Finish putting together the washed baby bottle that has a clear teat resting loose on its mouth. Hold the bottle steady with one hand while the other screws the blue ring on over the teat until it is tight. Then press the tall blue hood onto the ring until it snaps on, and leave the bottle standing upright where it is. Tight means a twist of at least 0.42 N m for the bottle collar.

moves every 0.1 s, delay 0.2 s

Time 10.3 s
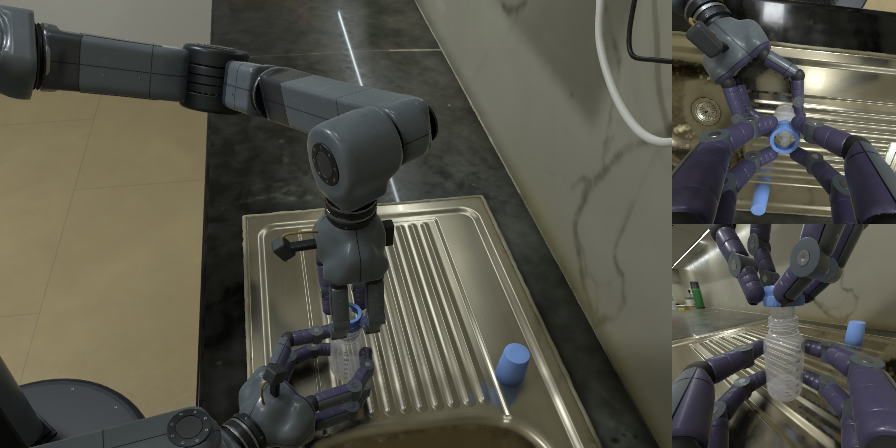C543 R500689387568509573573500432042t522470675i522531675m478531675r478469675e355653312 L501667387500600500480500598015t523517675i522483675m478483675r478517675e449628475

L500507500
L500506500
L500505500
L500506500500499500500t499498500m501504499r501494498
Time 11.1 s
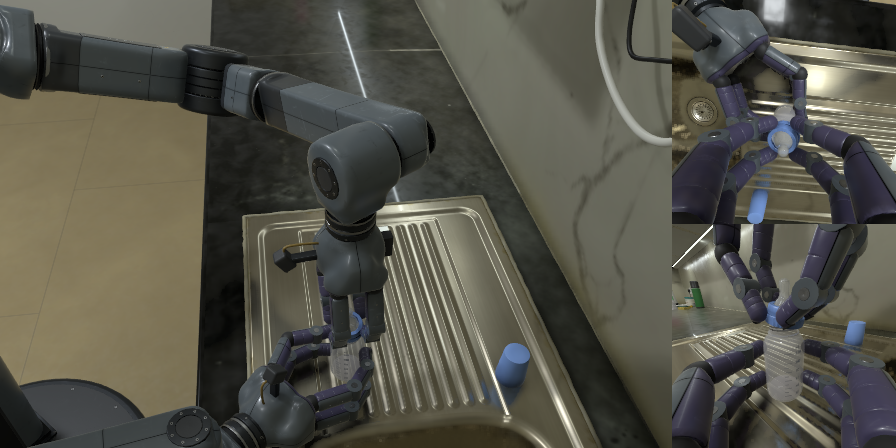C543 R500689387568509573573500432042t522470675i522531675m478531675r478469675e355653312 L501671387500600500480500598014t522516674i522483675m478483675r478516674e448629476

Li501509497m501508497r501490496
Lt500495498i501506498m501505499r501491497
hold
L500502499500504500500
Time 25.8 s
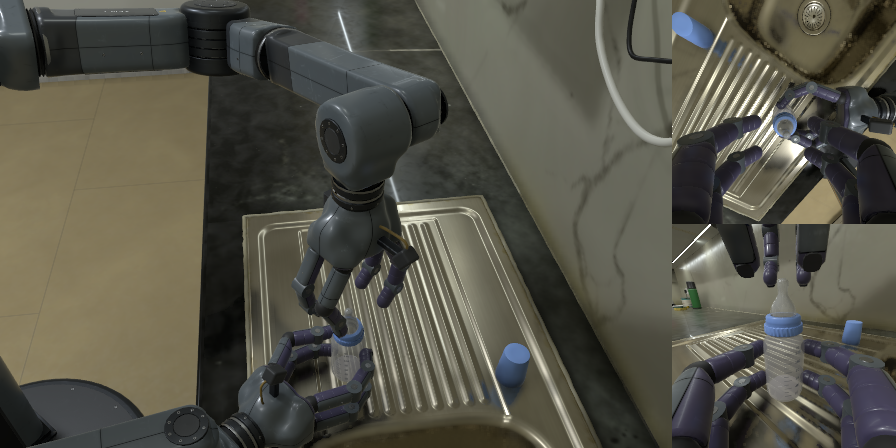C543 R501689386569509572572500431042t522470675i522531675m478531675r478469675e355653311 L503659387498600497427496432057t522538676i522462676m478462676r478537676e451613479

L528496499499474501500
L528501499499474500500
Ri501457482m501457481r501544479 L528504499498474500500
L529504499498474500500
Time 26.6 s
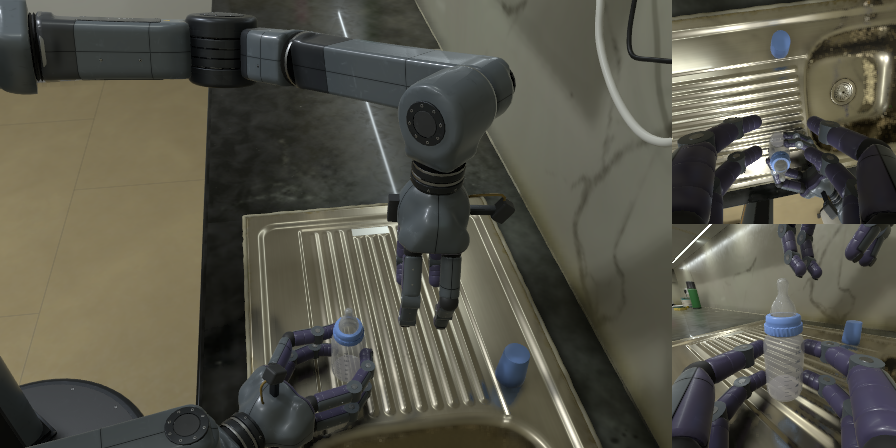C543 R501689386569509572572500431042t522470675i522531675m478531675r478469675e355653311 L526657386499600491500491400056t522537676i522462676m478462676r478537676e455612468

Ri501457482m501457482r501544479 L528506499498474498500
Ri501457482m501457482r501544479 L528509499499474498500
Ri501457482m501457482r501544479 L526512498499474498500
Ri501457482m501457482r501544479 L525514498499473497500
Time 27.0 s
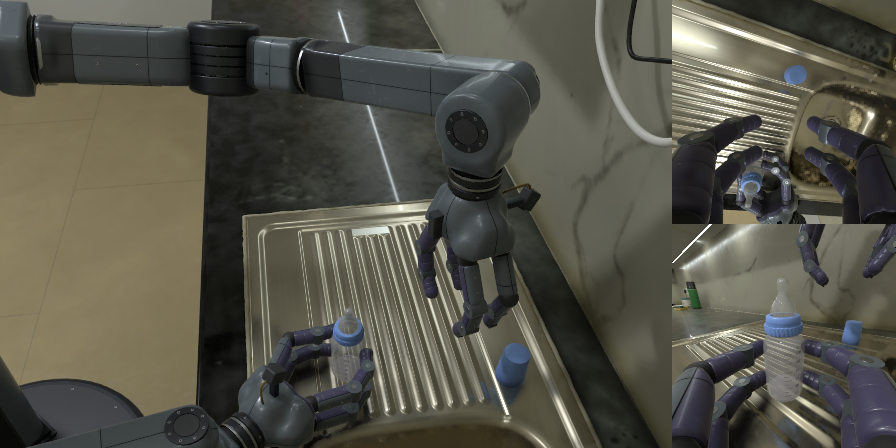C543 R501689386569509572572500431042t522470675i522531675m478531675r478469675e355653311 L539660385504599489540488409056t522537676i522462676m478462676r478537676e457612461

Ri501457482m501457482r501544479 L524516499499473497500
Ri501457482m501457482r501544479 L523517499499474498500
Ri501457482m501457482r501544479 L521520499499474498500
Ri501457482m501457482r501544479 L519522498499474497500
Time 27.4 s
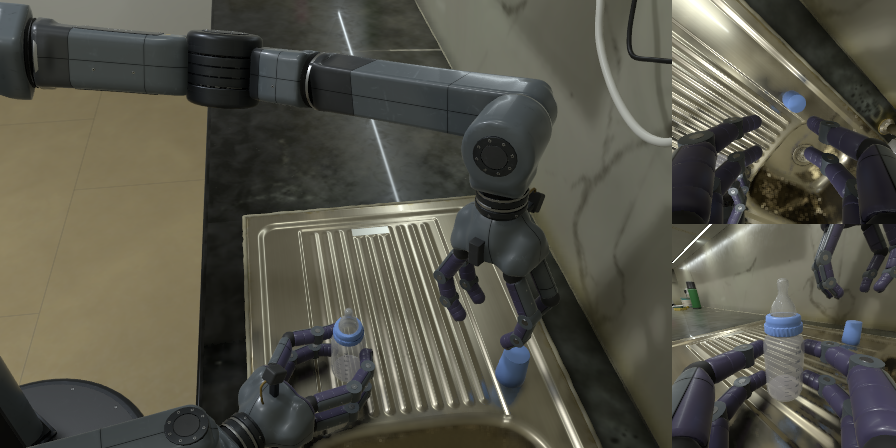C543 R501689386569509572572500431042t522470675i522531675m478531675r478469675e355653311 L551666385510599490573486433056t522537676i522462676m478462676r478537676e458612453

Ri501457482m501457482r501544479 L516519498500479497500
Ri501457482m501457482r501544479 L513515499500485498500
Ri501457482m501457482r501544479 L509510499500491498500
Ri501457482m501457482r501544479 L506506499
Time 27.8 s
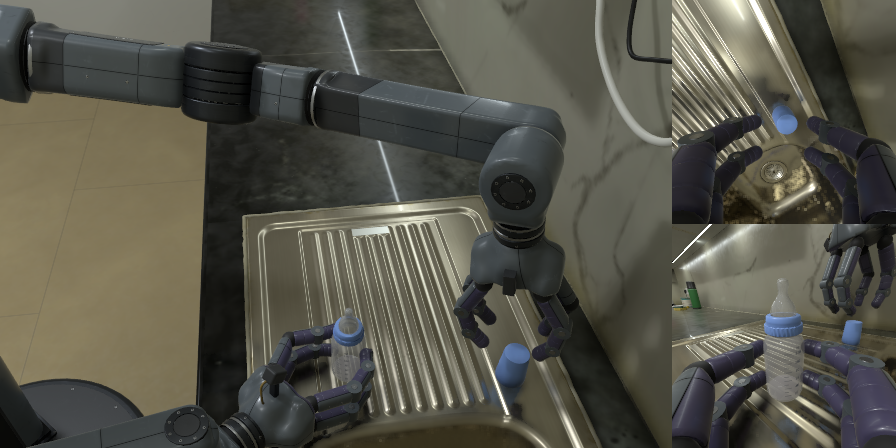C543 R501689386569509572572500431042t522470675i522531675m478531675r478469675e355653311 L558675384515599494592484463056t522537676i522462676m478462676r478537676e458612444

Ri501457482m501457482r501544479 L503503500
Ri501457482m501457482r501544479
Ri501457482m501457482r501544479
Ri501457482m501457482r501544479
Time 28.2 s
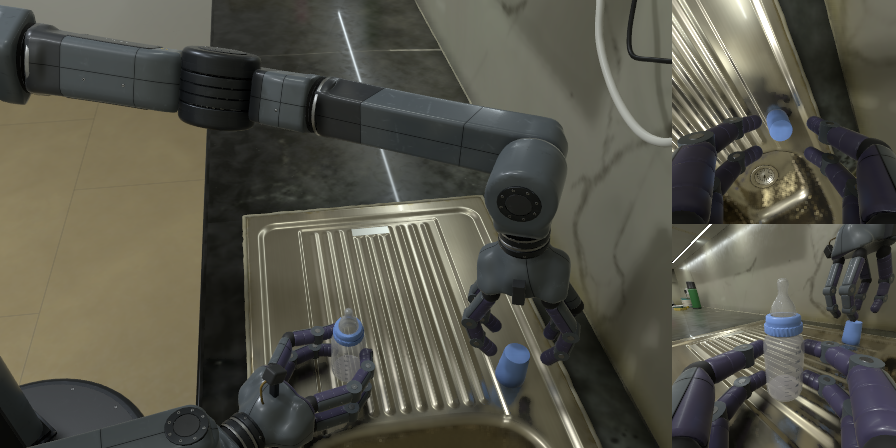C543 R501689386569509572572500431042t522470675i522531675m478531675r478469675e355653311 L561678384516599495593483468056t522537676i522462676m478462676r478537676e458612440

Ri501457482m501457482r501544479
Ri501457482m501457482r501544479
Ri501457482m501457482r501544479
Ri501457482m501457482r501544479
Ri501457482m501457482r501544479
Ri501457482m501457482r501544479
Ri501457482m501457482r501544479
Ri501457482m501457482r501544479 L500500500
Ri502457482m501457482r501544479 L500502500t500496500i500505500m500504500r500496500
Ri502457482m502457482r501544479 L500507499
Ri502457482m502457482r501544479 L500515499t500499500i500502499m500501500r500499500
Ri502457482m502457482r501544479 L500523499t500494499i500509498m500509499r500491499
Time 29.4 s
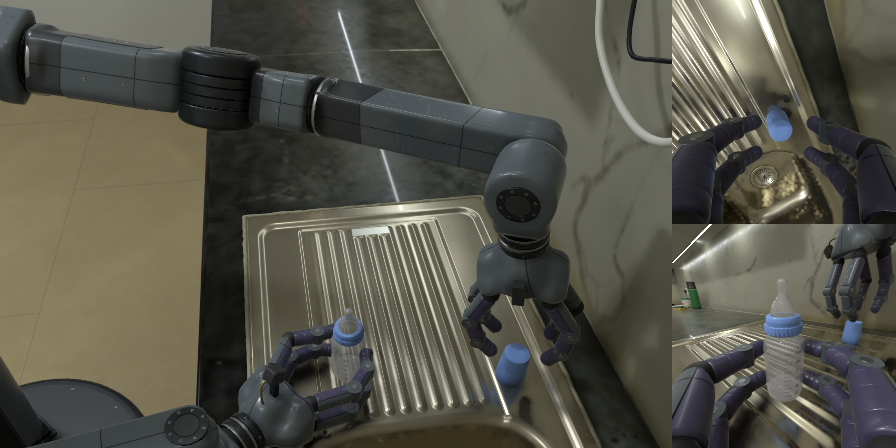C543 R501689386569509572572500431042t522470675i522531675m478531675r478469675e355653311 L561678384517598495593483468054t522537676i522463676m478463676r478537676e458612440

Ri502457482m502457482r501544479 L500527500t500498500i500503500m500502500r500498500
Ri502457482m502457482r502544479 L500524500t500493498i500509498m500508498r500491498
Ri502457482m502457482r502544479 L500517500t500502501i500496501m500498501r500503501
Ri502457482m502457482r502544479 L500511500t500503501
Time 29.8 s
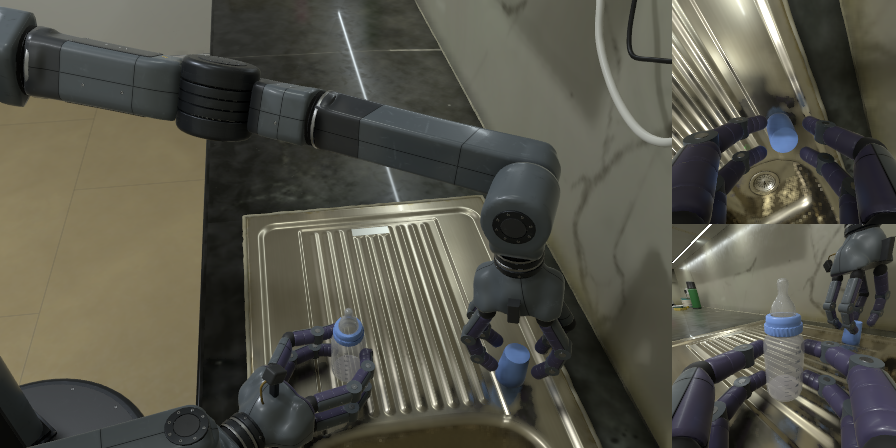C543 R501689386569509572572500431042t522470675i522531675m478531675r478469675e355653311 L561687384516599495593483468041t522531676i522470675m478469675r478530675e457615438

Ri502457482m502457482r502544479 L500506500t500504501r500505501
Ri502457482m502457482r502544479 L500502500
Ri502457482m502457482r502544479 Lm500499500
Ri502457482m502457482r502544479
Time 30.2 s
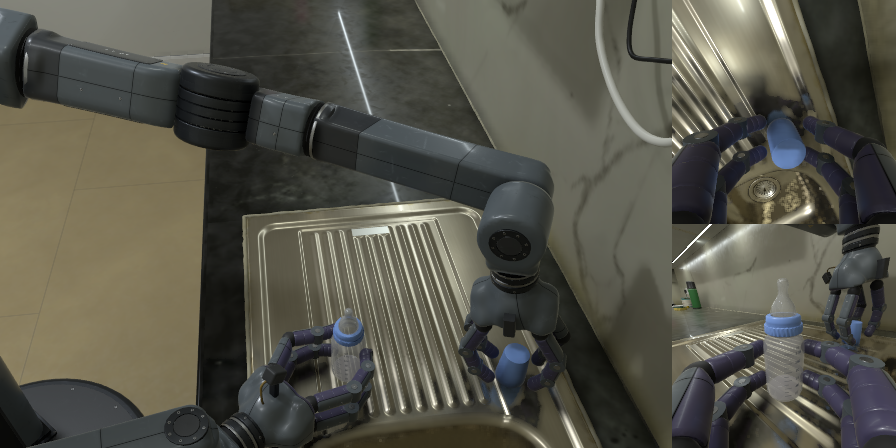C543 R501689386569509572572500431042t522470675i522531675m478531675r478469675e355653311 L561693384516598495593483468046t522533676i522467676m478468676r478532676e457617436

Ri502457482m502457482r502544479 L500500500
Ri502457482m502457482r502544479 Lt500495500i500505500m500505500r500495500
Ri502457482m502457482r502544479
Ri502457482m502457482r502544479 Lt500495500i500505500m500505500r500495500
Ri502457482m502457482r502544479 Lt500495500i500505500m500505500r500495500
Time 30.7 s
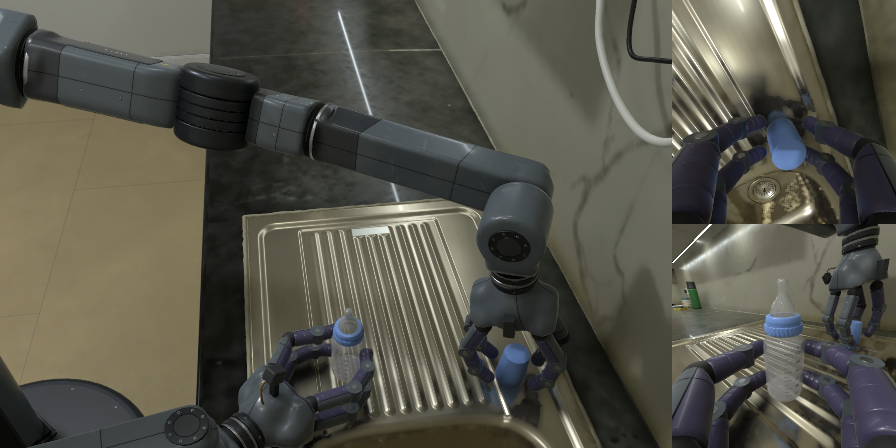C543 R501689386569509572572500431042t522470675i522531675m478531675r478469675e355653311 L561693384517598495593483468043t522531676i522469676m478469676r478531676e457617436

Ri502457482m502457482r502544479 Lt500495500i500505500m500505500r500495500
Ri502457482m502457482r502544479 Lt500495500i500505500m500505500r500495500
Ri502457482m502457482r502544479 Lt500495500i500505500m500505500r500495500
Ri502457482m502457482r502544479 Lt500495500i500505500m500505500r500495500
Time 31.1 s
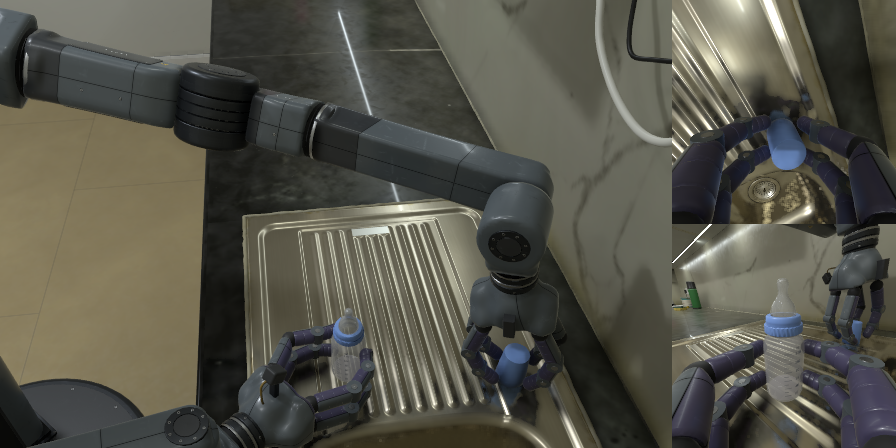C543 R501689386569509572572500431042t522470675i522531675m478531675r478469675e355653311 L561693384517598495593483468032t522525676i522474676m478475676r478526676e457617436

Ri502457482m502457482r502544479 Lt500495500i500505500m500505500r500495500
Ri502457482m502457482r502544479 Lt500495500i500505500m500505500r500495500
Ri502457482m502457482r502544479 Lt500499500i500505500m500501500r500495500
Ri502457482m502457482r502544479 Lt500498499i500502499m500503499r500498499
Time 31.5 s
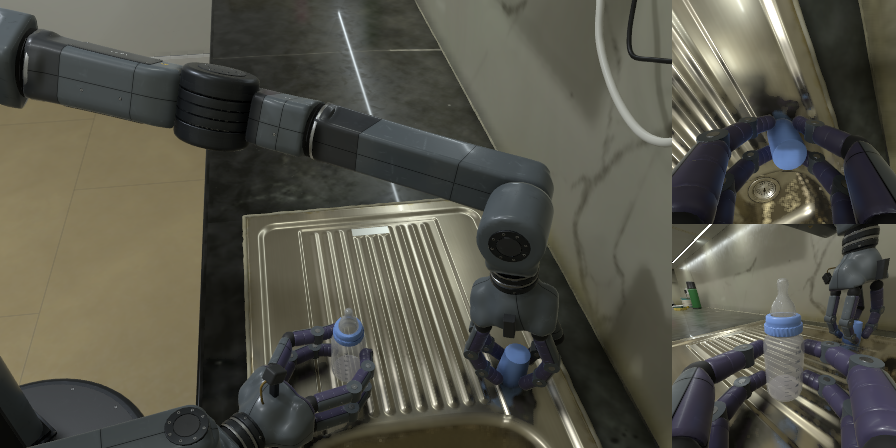C543 R501689386569509572572500431042t522470675i522531675m478531675r478469675e355653311 L561693384517598495593483468020t522519676i522480676m478480676r478520676e457617436

Ri502457482m502457482r502544479 Lt500495498i500506497m500507497r500494497
Ri502457482m502457482r502544479 Lt500492497i500510496m500512496r500490496
Ri502457482m502457482r502544479 Lt500494498i500509497m500509497r500492497
Ri502457482m502457482r502544479
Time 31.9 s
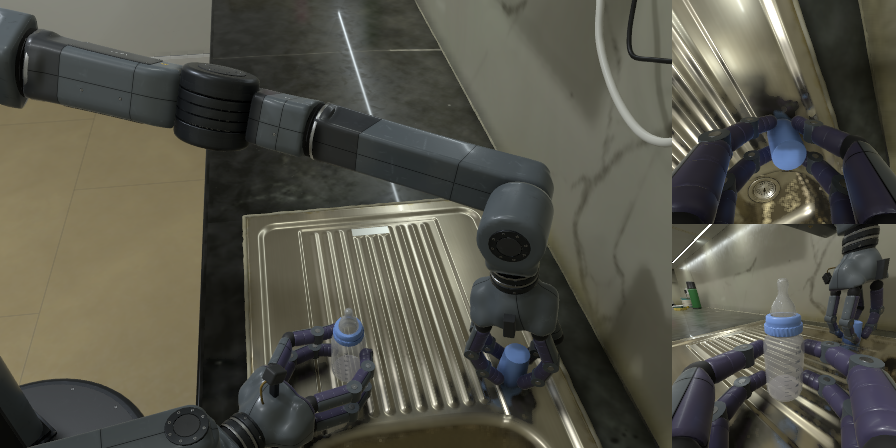C543 R501689386569509572572500431042t522470675i522531675m478531675r478469675e355653311 L561693384517598495593483468017t522518676i522482676m478481676r478518676e457617436

Ri502457482m502457482r502544479
Ri502457482m502457482r502544479 Li500507498
Ri502457482m502457482r502544479
Ri502457482m502457482r502544479 L500498500t500492497i500510496m500511496r500490496
Ri502457482m502457482r502544479 L499493500t500488495i500517493m500517493r500483493
Ri502457482m502457482r502544479 L497485500500500501500m500518493
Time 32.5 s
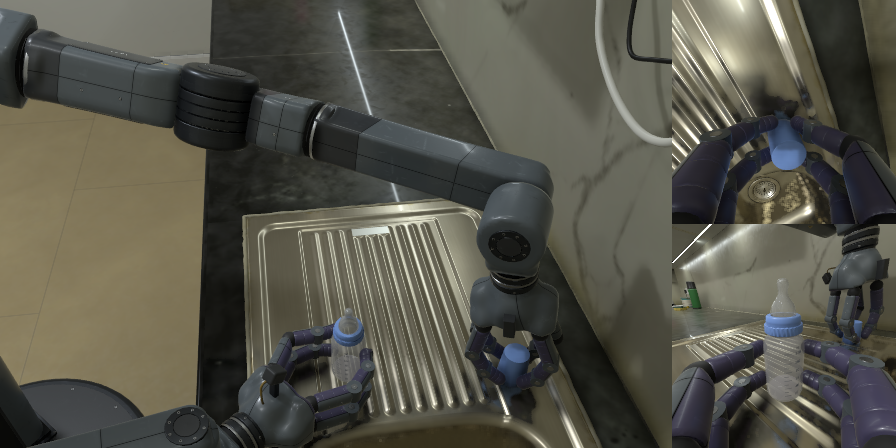C543 R501689386569509572572500431042t522470675i522531675m478531675r478469675e355653311 L561693384517598495593483468014t522516676i522483676m478483676r478517675e457617436

Ri502457482m502457482r502544479 L493474500i500517493
Ri502457482m502457482r502544479 L487465500500500501500m500516493
Rt499531486i502457482m502457481r502544478 L481460502501500502500t499489495i500518492m500517492r500483493
Ri502457482m502457481r502544478 L474460502t499487495i500520491m500519491r500481492
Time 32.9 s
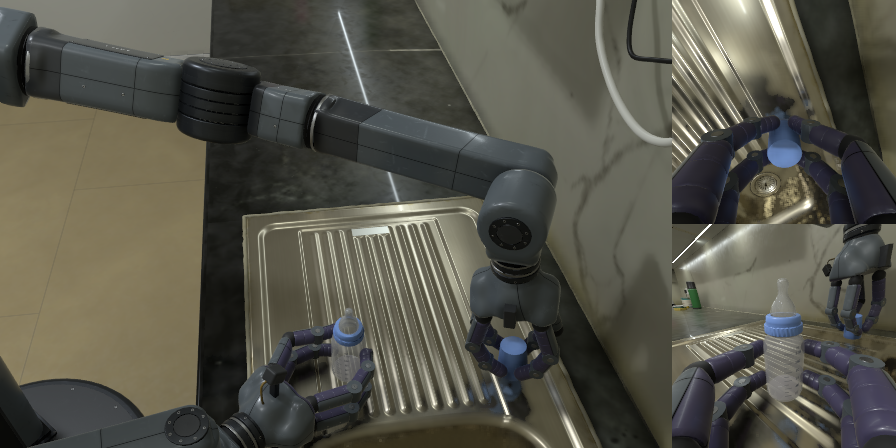C543 R501689386569509572572500431042t522470675i522531675m478531675r478469675e355653311 L559686384516599495593483468008t523513674i522486675m478487675r478514674e457616440

Ri502457482m502457482r502544479 L468463501500500502500t499485493i500522489m500522489r500478490
Rt500531487i502457481m502457481r502544479 L464467502500500503500
Ri502457481m502456481r502544479 L461470502
Ri502456481m502456481r502544479 L458472501501500503500i500522489
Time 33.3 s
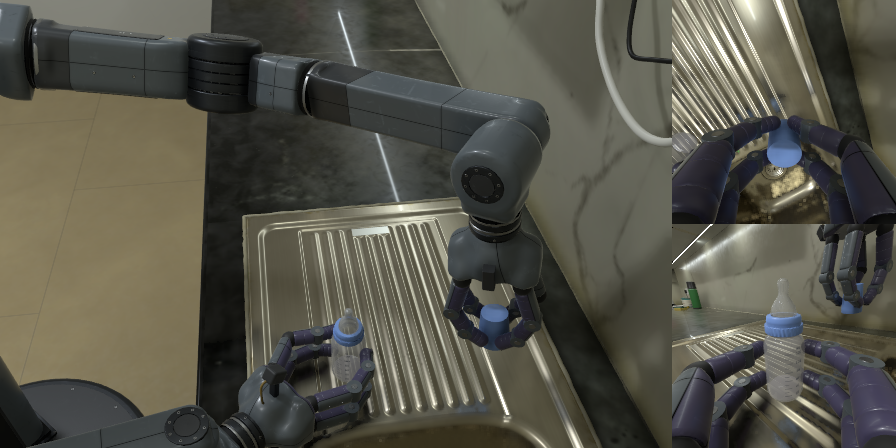C543 R501689386569509572572500431042t522470675i522531675m478531675r478470675e355653311 L549669384515599495593484468007t523512674i522486674m478487674r478513674e457613455

Ri502456481m502456481r502544479 L456475501
Ri502456481m502456481r502544479 L456479501501500503500
Ri502456481m502456481r502544479 L456485502501500504500
Ri502456481m502456481r502544479 L457491502
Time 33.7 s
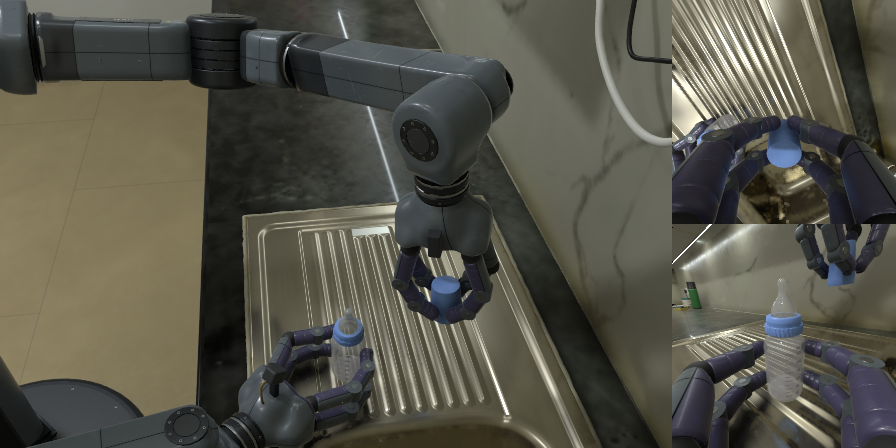C543 R501689386569509572572500431042t522470675i522532675m478531675r478470675e355653311 L530657385513599496594486468006t523512674i522486674m478487674r478513674e455612468

Ri502456481m502456481r502544479 L459497502500500503500
Ri502456481m502456481r502544479 L464503501500500503500
Ri502456481m502456481r502544479 L471510501
Ri502456481m502456481r502544479 L479516500
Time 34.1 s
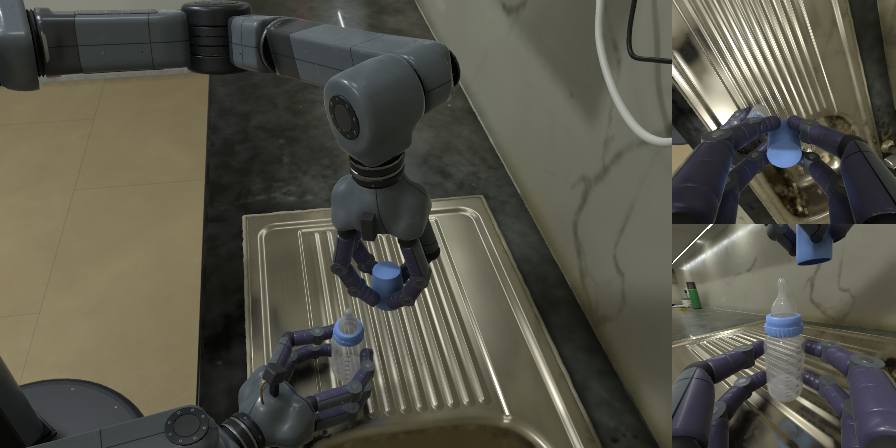C543 R501689386569509572572500431042t522470675i522532675m478531675r478470675e355653311 L513652386511599497594488468006t523512674i522486674m478487674r478513674e452611478

Ri502456481m502456481r502544479 L489519500
Ri502456481m502456481r502544479 L496519500t499491495i500517492m500517492r500484493
Ri502456481m502456481r502544479 L499516500t499492497i500514494m500514494r500487495
Ri502456481m502456481r502544479 L500512500500500501500
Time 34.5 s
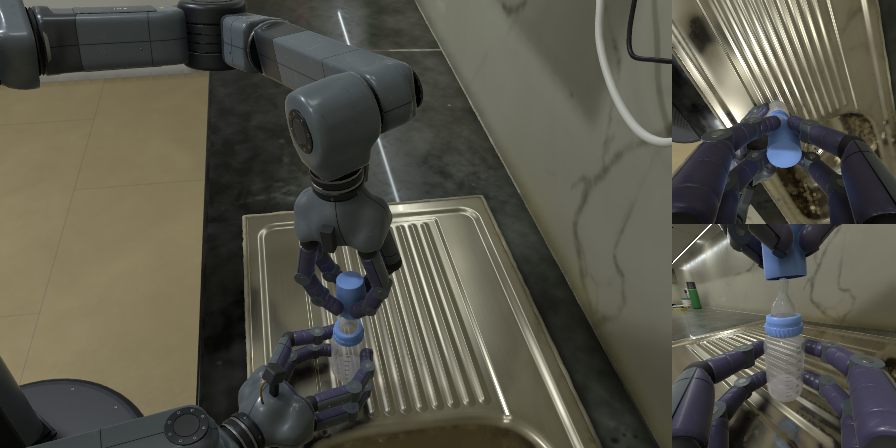C543 R501689386569509572572500431042t522470675i522532675m478531675r478470675e355653311 L502658387510599497594490468006t523512674i522486674m478487674r478513674e450612482

Ri502456481m502456481r502544479 L500507500r500485494
Ri502456481m502456481r502544479 L500504500
Ri502456481m502456481r502544479
Ri502456481m502456481r502544479
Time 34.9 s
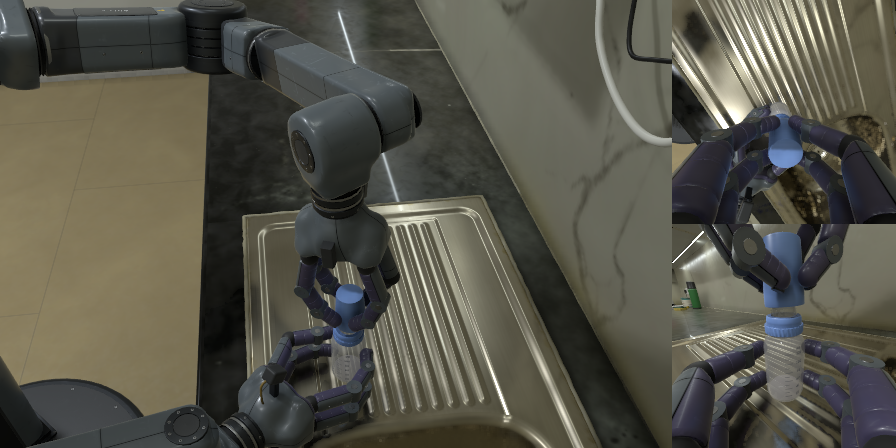C543 R501689386569509572572500431042t522470675i522532675m478531675r478470675e355653311 L501664387508600497594491468009t523514675i522486675m478486675r478514675e450614483

Ri502456481m502456481r502544479
Ri502456481m502456481r502544479
Ri502456481m502456481r502544479 L500501500501500500500t498489495i500516493m500515493r500483492
Ri502456481m502456481r502543479 L500502499502500501500
Ri502456481m502456481r502543479 L499503498502501502500
